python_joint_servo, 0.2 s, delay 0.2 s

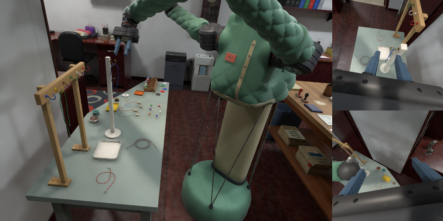R joints 69 111 -18 131 -83 82 32, 429 -559 1498, 77 -16 -62, -10 -99 14, 110. L joints 122 -13 -106 91 -93 102 134, 644 -308 1219, 60 45 -67, 60 -80 0, 36. Torso joints 712. Camera 1122 489 1461, -61 -62 -50, -74 67 7
right.servo_j([1.198, 1.940, -0.319, 2.293, -1.444, 1.433, 0.553])
right.gripper.move(0.110)
left.servo_j([2.125, -0.234, -1.844, 1.597, -1.620, 1.785, 2.344])
left.gripper.move(0.036)
torso.move(0.712)

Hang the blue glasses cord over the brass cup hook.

right.servo_j([1.196, 1.939, -0.315, 2.291, -1.443, 1.435, 0.552])
left.servo_j([2.241, -0.131, -1.826, 1.845, -1.626, 1.726, 2.352])
left.gripper.move(0.050)
torso.move(0.711)
